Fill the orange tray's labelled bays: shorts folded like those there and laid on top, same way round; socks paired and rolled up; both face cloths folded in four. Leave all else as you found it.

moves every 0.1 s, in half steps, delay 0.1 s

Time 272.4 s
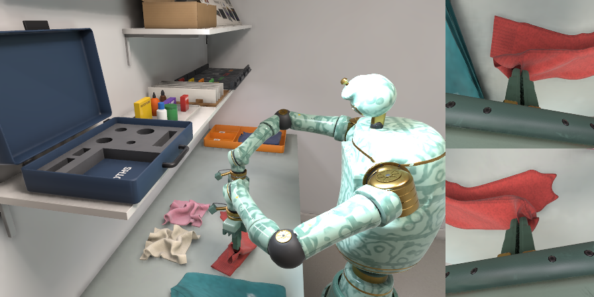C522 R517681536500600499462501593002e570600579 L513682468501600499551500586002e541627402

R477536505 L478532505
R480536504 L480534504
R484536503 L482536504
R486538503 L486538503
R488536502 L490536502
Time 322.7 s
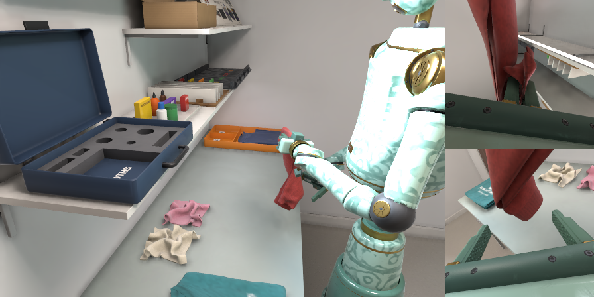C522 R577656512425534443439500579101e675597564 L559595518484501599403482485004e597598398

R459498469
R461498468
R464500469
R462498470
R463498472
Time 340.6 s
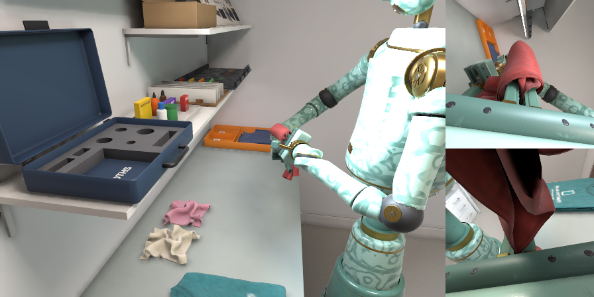C522 R567628509507534406400500493005e621578591 L559595519485501599550414508004e606602403

L500500500496500527500
L500500500492500549500
L500500500493500535500
hold
hold
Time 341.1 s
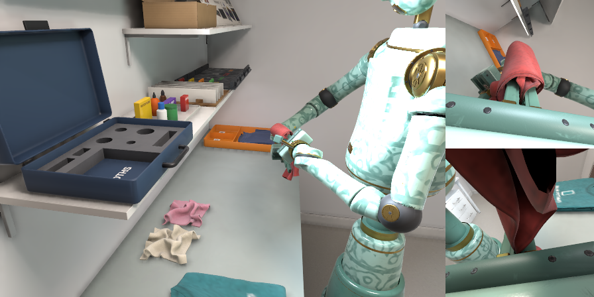C522 R567628509507535406400500493005e621578591 L559595519485502599568428511004e605601402

L502498499501500502500
Le485494491
Le460482475
Le440470468
L500500500e436464470
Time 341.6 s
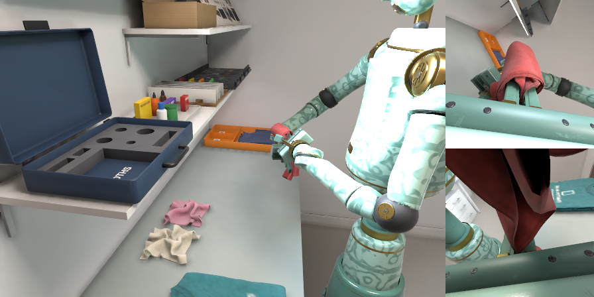C522 R567628509507535406400500493005e621578591 L559595519485501599569429511004e597598398

Le436462474
Le437460478
Le449466486
hold
L500498500
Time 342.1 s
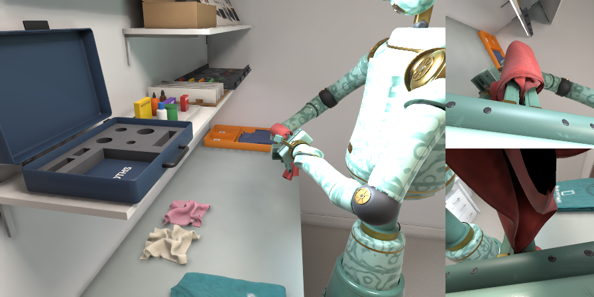C522 R567628509507534406400500493005e621578591 L559595519485501599569429511004e584590394

hold
hold
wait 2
R502498499498500501500 L502500499504500473500e483488496
L502500499508500445500
R502496499497500499500e507508495 L500500500511500435500
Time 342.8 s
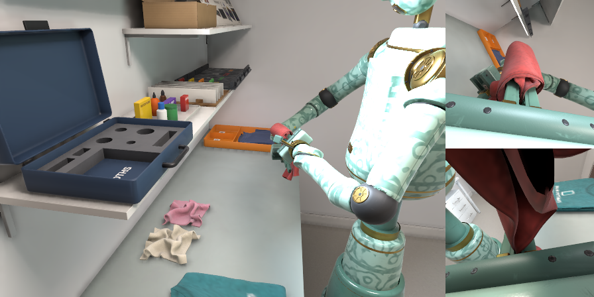C522 R567628509506534406400500493005e621578591 L559595519485501599559420510004e582588393

Re508510493 L500500500512500433500
R502498499498500501500 L502498499512498433500
R500496500496498501500e504510494 L502498499510498433500
R500496500 L500500500511500435500
R502498499497500499500 L500500500512500435500
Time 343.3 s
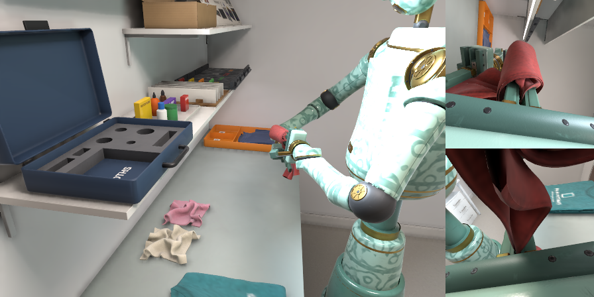C522 R567627509507532405400500493005e623580590 L559595519485501599507400502004e582588393

R503498501 L500498500512498433500
R503496501497500499500 L502498499510498433500
L502498499511500435500
R500498500496500501500 L502498499512500435500
R500498500 L500498500512500433500
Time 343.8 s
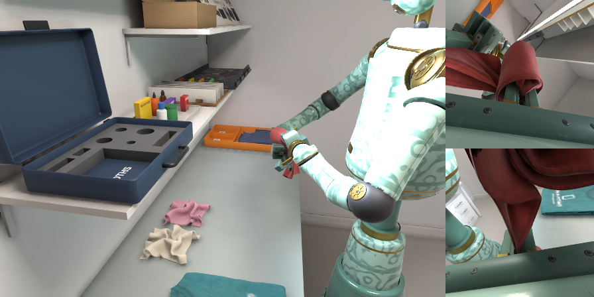C522 R567626509507530405400500493005e623580590 L559595519485502599448415494004e582588393

R502498499497500499500 L502498499512500433500
R503498501497498499500 L502498499512498433500
R503498501e504508494 L500496500511498437500
R502500499498500501500 L500496500508500462500
L502496499503500486500
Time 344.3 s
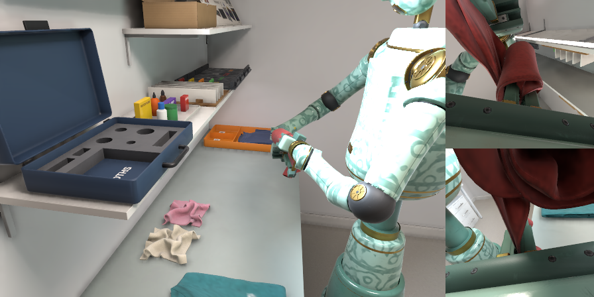C522 R567625509507528404400500492005e624582589 L558596519485501599408464487004e582588393

hold
hold
hold
R500500500
hold
hold
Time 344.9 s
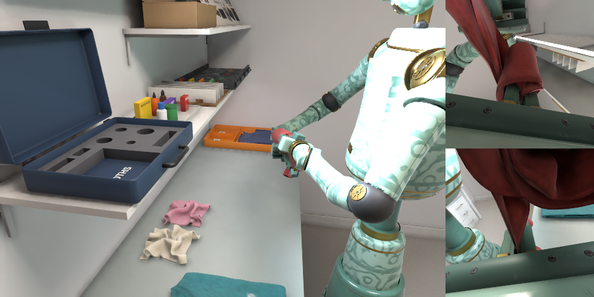C522 R567625509507528404400499493005e624582589 L559596519485501599407466487004e582588393

L500498500
R503502501500500500525
hold
R500500500
hold
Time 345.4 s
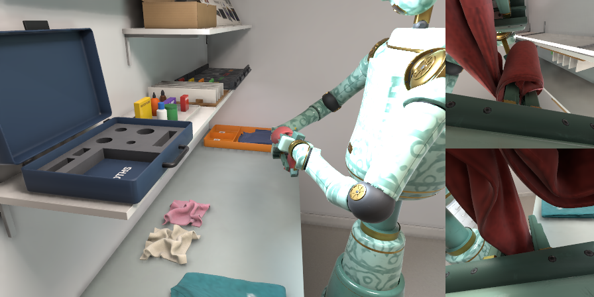C522 R567626509507528404400499493030e624582589 L559595519485501599407467486004e582588393

R500498500500500500505
R499500513 L497500497502498488500
R499500535500500500504 L491500493505496474500
R497500546e511500506 L487500490505496465500
R496500549500500500504e513506501 L487500488507496463500
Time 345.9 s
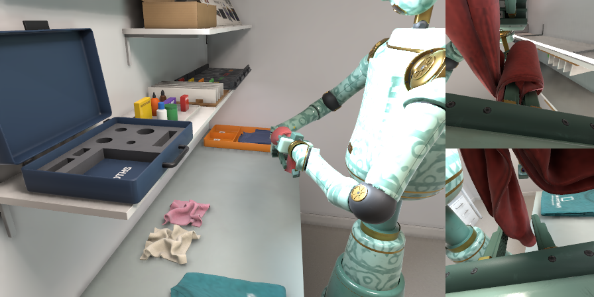C522 R567625515507528404400499493039e626581591 L557595517484501599403482484004e582588393

R498500548e510502503 L487498488507494465500
R497498546500500500504e506498504 L487500488507494465500
R499496539503500503500e508496510 L487500490507494465500
R499492529508502510504e514490518 L485500489509494464500
R498486516513504516500 L487500488509496464500
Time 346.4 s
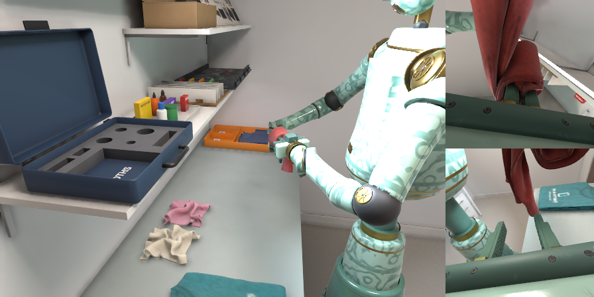C522 R566625526506530405400498493051e628581592 L553595515479501598403513480004e584588391

R500482506517506521504 L487500488509496464500
R501480502520508524500 L487498488507494465500
R501478504521508526503 L487498488507494465500
R501476504521508526500 L489498489509494464500
R499478503520508524505 L487500488509494464500
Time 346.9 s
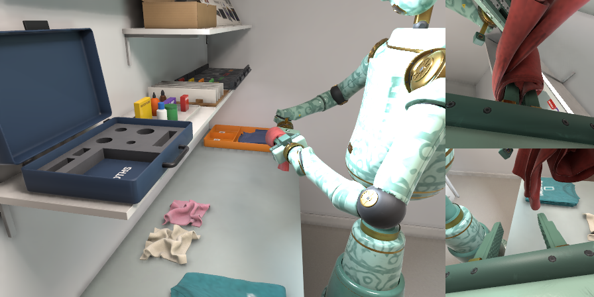C522 R566620528492546412402478497058e635576599 L549595512475501597414546478004e586589390

R497476499520506524500 L487500488510494466500
R494470496519506525505 L487500488512496465500
R492464490519508525500 L490498491512496465500e468474485
R490460487520508524505 L486500486512494465500e457462479
R489458483520506524500 L483502483509494464500e483482485
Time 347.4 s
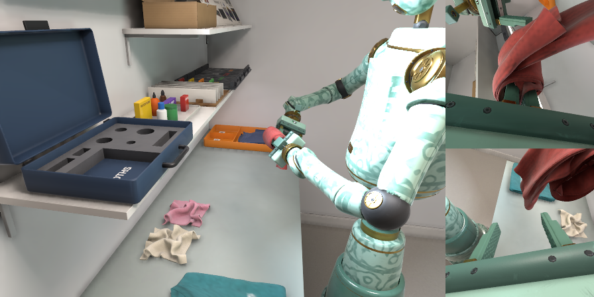C522 R564611527473560424411455497073e641569605 L546595509471501596437575480004e585587387

R489458483518506523505 L488502486509496464500e506502493
R489458483518506523500 L488500487512496465500e509504496
R489456483520508524505 L488500487512494465500e509502494
R487456484520508524500 L488500487512494465500e507500495
R487456484519506525505 L488498486513494467500
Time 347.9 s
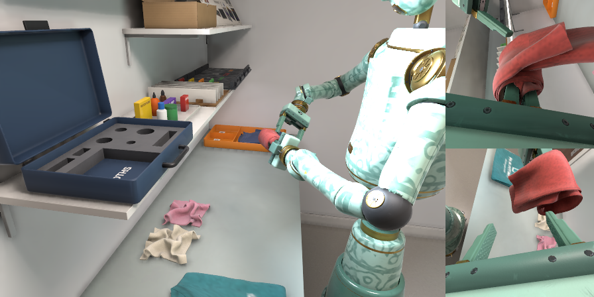C522 R561600522455565438422438492083e638567605 L542595505467502594466593487004e587587386

R488458486519506525500 L488500487513494467500
R488456486520508524500 L488498487514494464500
R484460483520508522500 L488498487514494464500
R480468478516506519500 L488500487514496466500
R474478472514504518500 L488500486514496466500
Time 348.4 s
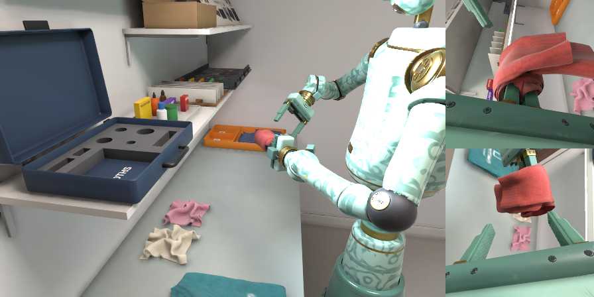C522 R557590518440563452434426485088e633571602 L539595502463502593495600496004e588587385

R470490469512504514503 L488500486514496466500
R467494466510506513500 L488498487514494466500
R469496465510504513500 L488498487514494466500
R469496465512504513500 L490498487515496468500
R467496466512504513500 L490500487515496468500
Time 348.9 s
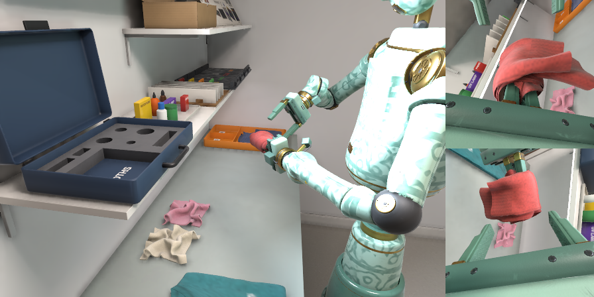C522 R548587509429559462445420478091e620580588 L535595498460502591529595511004e590588383

R477496475 L492500490510496477500
R492498490501502504500
R500500500
hold
hold
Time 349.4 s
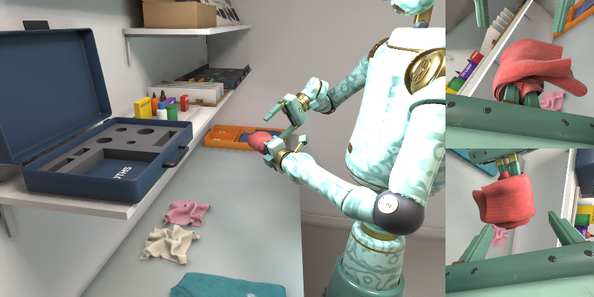C522 R544587506426558465448418476091e617582584 L534595497458502591538591516004e591587383

hold
hold
hold
R501500502
hold
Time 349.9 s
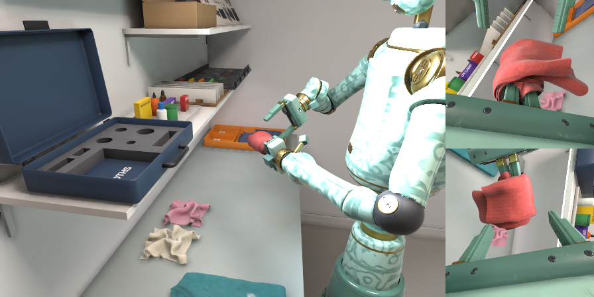C522 R544587506426558465448418476091e617582584 L534595497458502591538591516004e591587383

hold
hold
hold
hold
hold
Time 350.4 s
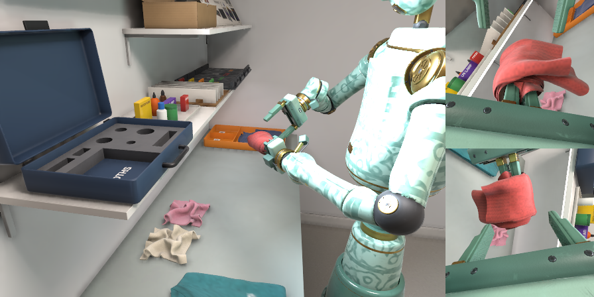C522 R544587506426558465448418476091e617582584 L534595497458502591538591516004e591587383

hold
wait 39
R497496497507500491503
R493492494511500480505
R492490490512500476500
R492490490512500476503 L499500498
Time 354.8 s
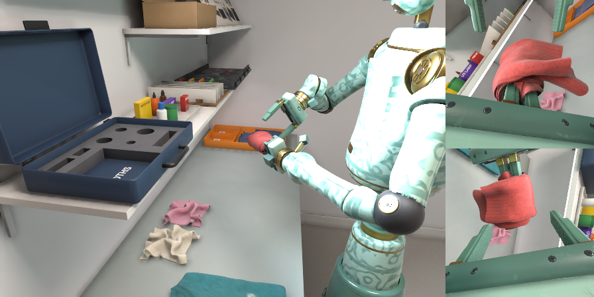C522 R543586505432566468440425472096e609579581 L534595497458502591538591516004e591588383

R493490492514500475500
R493490494514500475500
R491494493512500476500
R491500493512500476500
R489504494512500476500
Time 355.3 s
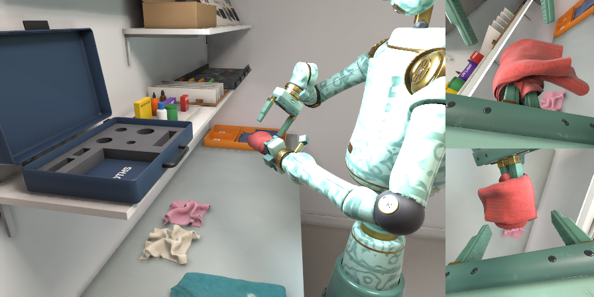C522 R541584503447581475427441466099e597572576 L534595497458502591538591516004e591588383

R489504494512500476500
R489506494512500476500
R489508494511500478500
R489516494508500482500
R487522494506500487496
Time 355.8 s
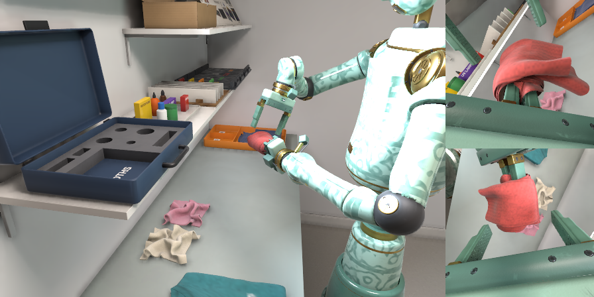C522 R538586501468594485415465460099e586562568 L534595497458502591538591516004e591587383

R487530494e500518478
R487538494502500499497
R489540494
R489538494
R492524497
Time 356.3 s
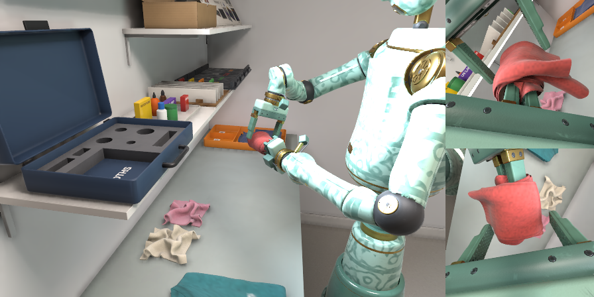C522 R534595500473595488414470459092e587566564 L534595497458502591538591516004e591588383

hold
hold
R502498499
hold
hold
R500500500500500500491
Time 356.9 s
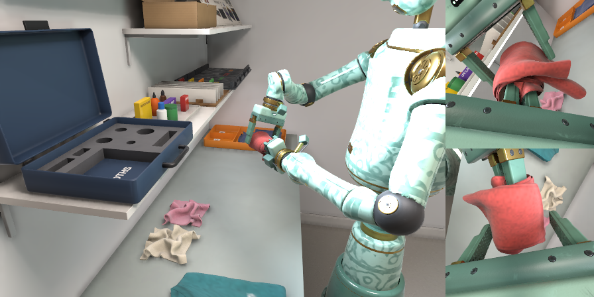C522 R533598499472595487414469460092e587568563 L534595497458502591538591516004e591588383

R500500500500500500483
R499500498
R499500498498500501492
hold
R502500499500502500490
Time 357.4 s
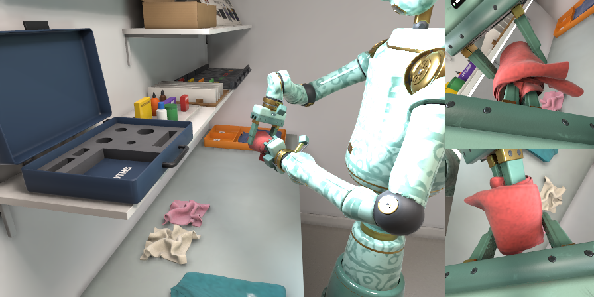C522 R533598499472595487414469460067e587568563 L534595497458502591538591516004e591588383

hold
R499500498500500500492
hold
R499500498500500500490
hold
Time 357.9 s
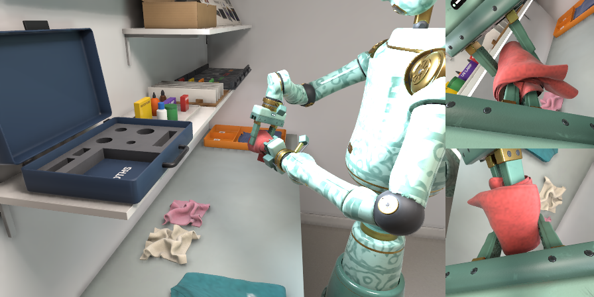C522 R533598499472595487414469460046e587568563 L534595497458502591538591515004e591588382

R501500497500500500490 L501498502502500499500
R501500497500500500490
R501500497498500501490
hold
hold
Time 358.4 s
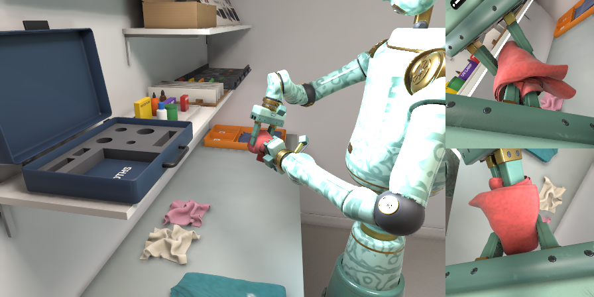C522 R533598499472595487414469460044e587568563 L534595497458502591538591516004e591588383

hold
R499500498500502500507
hold
R501500497500500500507 L503498501
hold
R501500497498500501507
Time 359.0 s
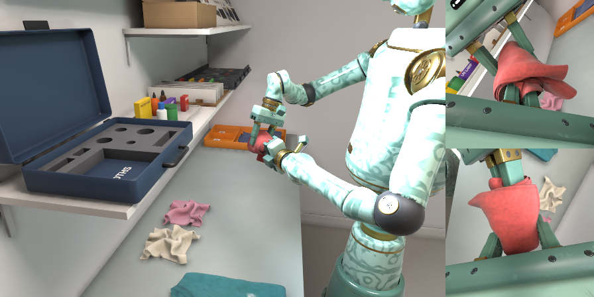C522 R533598499472595487414469460047e587568562 L534596497458502591538591516004e591588383

hold
hold
R500500500 L501498504500500500510
L501498504500500500506
R502500499500500500507
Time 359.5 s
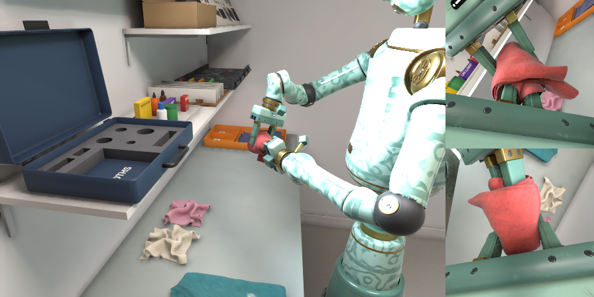C522 R533598499472595487414469460049e587568563 L534595497458502591538591516009e591588382

L504498499
R501500497 L505498496
L504498494
L506498493
L507498491
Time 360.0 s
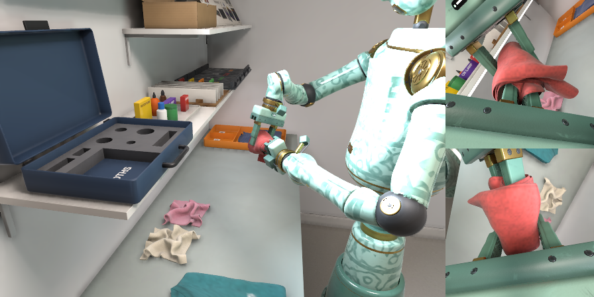C522 R533598498472595486414469460049e587568562 L534595496458502591538591516008e591587382

L507498491
R499500503501502502500 L508498488
R499500503501502502507 L507498486
L507500486
R500498500500500500497 L507500486
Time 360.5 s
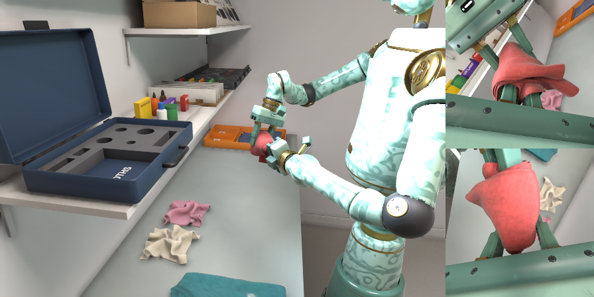C522 R533598498472595487413469461045e587568563 L536595492458502591538591516010e594587379

L507500491
R500498500500500500497 L503498497
R502500499
R502500499500500500497
hold
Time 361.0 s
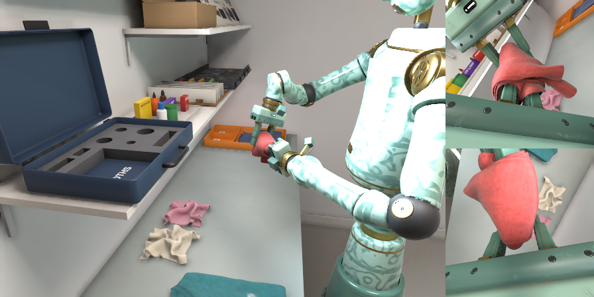C522 R533598498472595487413469461036e587568562 L537595491458502591538591516010e595587378

R500500500500500500497
hold
R500498500500500500497
hold
R502498499500500500497
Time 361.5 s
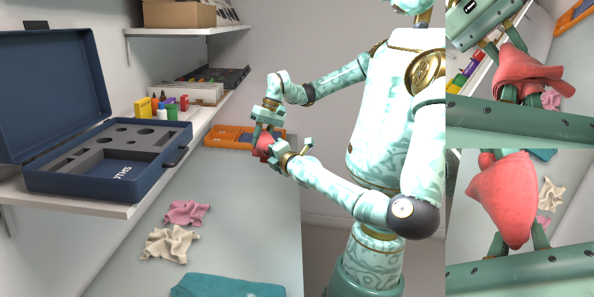C522 R533598498472595487413469461031e587568562 L537595491458502591538591516010e595587378

R502500499
hold
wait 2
R501500497500498500540
R502500495501498502540
R507500491501500502538
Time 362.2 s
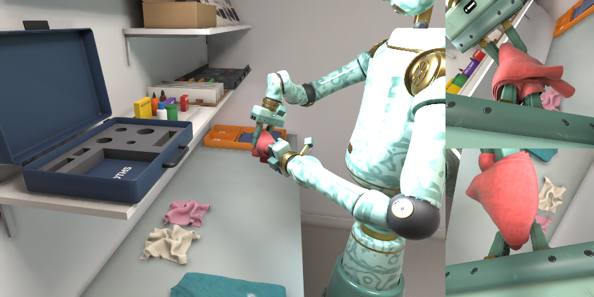C522 R533598498472595487414469460036e587568562 L537595491458502591538591516010e595587378

R508500488
R509500485
R507500484
R504500490
hold
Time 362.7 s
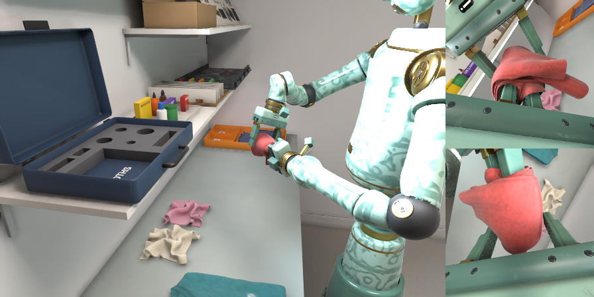C522 R534599495471595487414469460074e587568560 L537595491458502591538591516010e595587378

hold
hold
hold
R503498501
hold
hold
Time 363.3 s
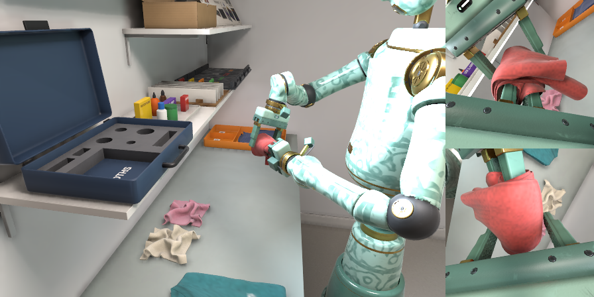C522 R535599495471595487414469460074e587568560 L537595491458502591538591516010e595587378

hold
R500500500500500500497
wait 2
R501498502500500500497
hold
R500498500500500500497
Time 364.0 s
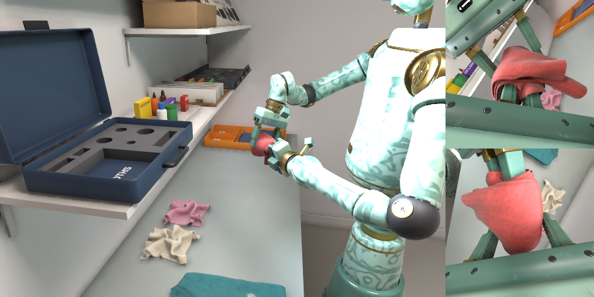C522 R535599495471595487414469460068e587568561 L537595491458502591538591516010e595587378

hold
R502500499500500500497
hold
R500500500498500501497
hold
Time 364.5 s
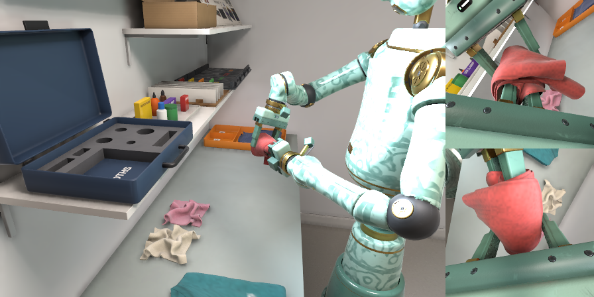C522 R535599495471595487414469460062e587568560 L537595491458502591538591516010e595587378

R503498501500500500497
hold
R500500500500500500497
hold
hold
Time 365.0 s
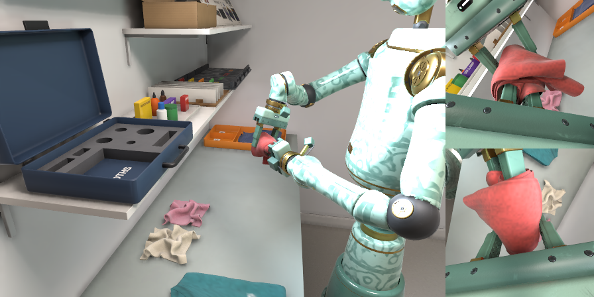C522 R535599495471595487414468460054e587568561 L537595491458502591538591516010e595587378

R502498499500500500497
hold
R502500499500500500497
hold
R500500500500500500497
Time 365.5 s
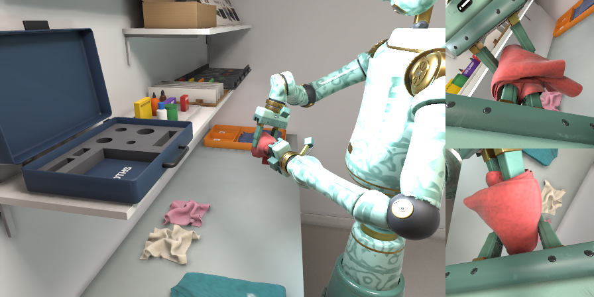C522 R535599495471595487414468460049e587568561 L537595491458502591538591516009e595587378

hold
R501498502500500500497
hold
hold
R502500499
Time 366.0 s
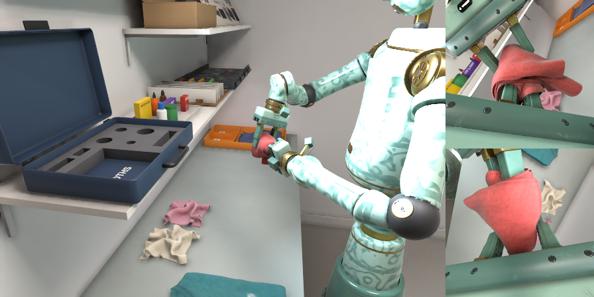C522 R535599495471595487414469461047e587568561 L537595491458502591538591516009e595586378

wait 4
L500500500500500500497
L501500497
R500498500500498500497
L501498497500500500503
R501498502500500500497
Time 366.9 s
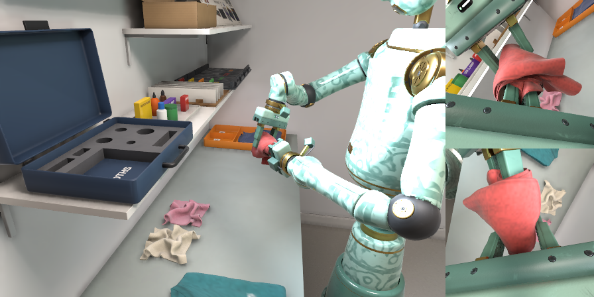C522 R535599495472595487414469460044e587568561 L537595491458502591538591516006e595586377

hold
R502500499500500500497 L502500499
R502500499 L503500497
R502500499500500500497
L501498497
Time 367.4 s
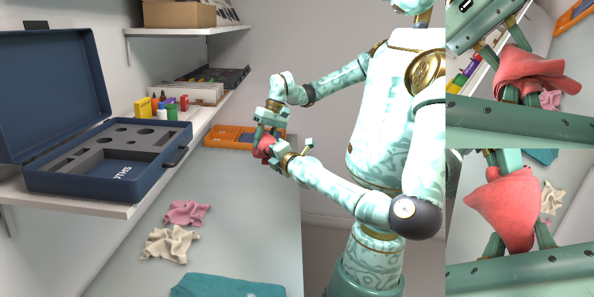C522 R535599495472595487414469460040e587568561 L537595490458502591538591515006e595586377

R500498500500500500497
L502498499
R502500499500500500497 L502500499
L501500497
R502500499500500500497
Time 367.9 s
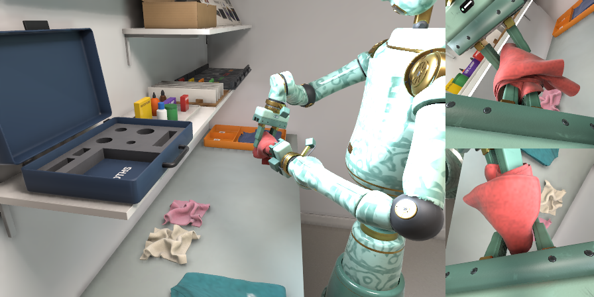C522 R535599495472595487414469460036e587568560 L537595490458502591538591515006e596586377

L501498497
R501498502500500500497
L502498499
R500500500500500500497 L502500499
R502500499 L501500497
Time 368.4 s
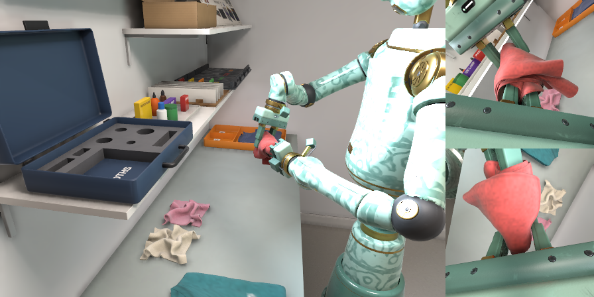C522 R535599495472595487414469460031e587568560 L538595489458502591538591515007e596586376

R502500499500500500497 L501498497
L501498497
R500498500500500500497
L502500499
R503500501500500500497
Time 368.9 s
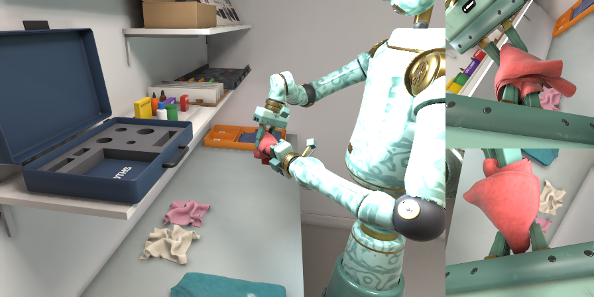C522 R535599495472595487414469460027e586568560 L538595489458502591538591515007e597586376

R503500501 L502498499
R500500500500500500497
hold
R502498499500500500497 L500500500
hold
